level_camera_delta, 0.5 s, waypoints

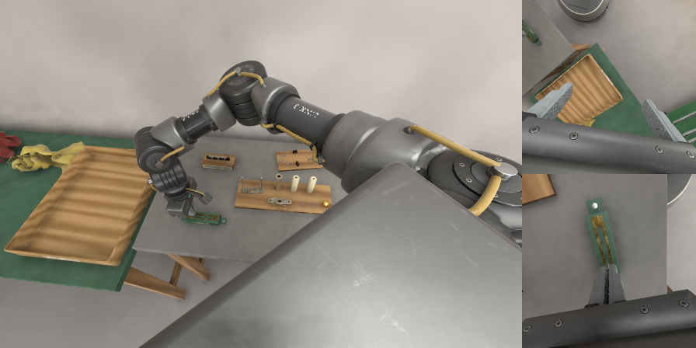R -225 629 296, 0 100 0, -10 0 -99, 3. L -573 254 84, 0 100 0, -82 0 -57, 110. Head -35 55. Camera 698, 0 82 57, 100 0 0

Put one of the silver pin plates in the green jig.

R501521501500500500497 L500500500500500500500
